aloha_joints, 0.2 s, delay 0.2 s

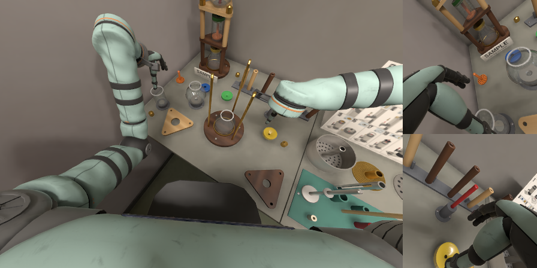R joints 96 69 -99 132 -160 113 -78, 434 -248 899, 1 1 -100, 64 -77 -1, 68, tips 13 -1 105, 18 80 105, 3 80 105. L joints 47 4 8 115 69 -152 62, 532 185 970, 0 0 -100, -99 17 0, 81, tips 13 10 103, 18 -89 104, 3 -90 105. Torso joints 219. Base. Head 4 55. Camera 141 4 1321, 43 4 -90, 7 -100 -1
[0.819, 0.077, 0.145, 2.002, 1.197, -2.648, 1.081, 1.00, 0.013, 0.010, 0.103, 0.018, -0.089, 0.104, 0.003, -0.090, 0.105, 1.670, 1.199, -1.726, 2.300, -2.793, 1.969, -1.365, 0.85, 0.013, -0.001, 0.105, 0.018, 0.080, 0.105, 0.003, 0.080, 0.105, 0.219, 0.000, 0.000, 0.000, 0.066, 0.966]

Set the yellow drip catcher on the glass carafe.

[0.821, 0.076, 0.146, 2.003, 1.199, -2.651, 1.082, 1.00, 0.013, 0.010, 0.103, 0.018, -0.089, 0.104, 0.003, -0.089, 0.105, 1.672, 1.107, -1.950, 2.251, -2.791, 1.883, -1.069, 0.85, 0.013, -0.001, 0.105, 0.018, 0.080, 0.105, 0.003, 0.079, 0.105, 0.219, 0.000, 0.000, 0.000, 0.066, 0.966]
